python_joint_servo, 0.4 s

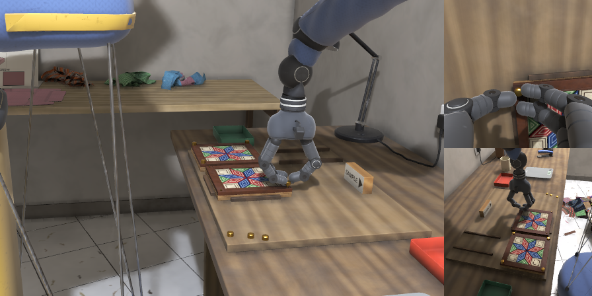R joints 75 21 -115 109 -66 -22 13, 549 -21 52, -1 0 -100, -95 30 0, 2, tips 0 -14 159, 15 14 160, -15 8 159. Torso joints 880. Camera 3 -1044 497, 33 89 -30, 94 -34 3
arm.servo_j([1.317, 0.372, -2.007, 1.900, -1.144, -0.389, 0.228])
arm.gripper.move(0.002)
arm.move_thumb(0.000, -0.014, 0.159)
arm.move_index(0.015, 0.014, 0.160)
arm.move_middle(-0.015, 0.008, 0.159)
torso.move(0.880)

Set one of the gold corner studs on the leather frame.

arm.servo_j([1.308, 0.371, -2.010, 1.889, -1.136, -0.396, 0.217])
arm.gripper.move(0.000)
arm.move_thumb(0.000, -0.011, 0.157)
arm.move_index(0.015, 0.010, 0.159)
